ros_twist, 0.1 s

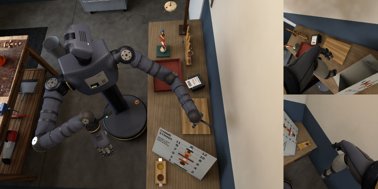R 497 -74 1363, 0 0 -100, 100 0 0, 96, tips 15 -12 123, 21 106 124, 4 106 125, -13 107 122, -28 104 102. L 581 446 1125, 20 -28 -94, 48 -81 35, 42, tips 15 -18 124, 24 -75 125, 7 -76 125, -10 -40 66, -21 -39 60. Camera 783 125 2424, -39 7 -92, 43 90 -12

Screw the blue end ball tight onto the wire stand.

right_twist: {linear: {x: 0.000, y: 0.000, z: 0.000}, angular: {x: 0.00, y: 0.00, z: 0.00}}
right_gripper: {position: 0.096}
right_thumb: {thumb_x: 0.000, thumb_y: 0.000, thumb_z: 0.000}
right_index: {index_x: 0.000, index_y: 0.000, index_z: 0.000}
right_middle: {middle_x: 0.000, middle_y: 0.000, middle_z: 0.000}
right_ring: {ring_x: 0.000, ring_y: 0.000, ring_z: 0.000}
right_little: {little_x: 0.000, little_y: 0.000, little_z: 0.000}
left_twist: {linear: {x: 0.149, y: -0.178, z: -0.052}, angular: {x: -0.09, y: 0.00, z: 0.42}}
left_gripper: {position: 0.042}
left_thumb: {thumb_x: 0.000, thumb_y: 0.000, thumb_z: 0.000}
left_index: {index_x: 0.000, index_y: 0.000, index_z: 0.000}
left_middle: {middle_x: 0.000, middle_y: 0.000, middle_z: 0.000}
left_ring: {ring_x: 0.000, ring_y: 0.000, ring_z: 0.000}
left_little: {little_x: 0.000, little_y: 0.000, little_z: 0.000}
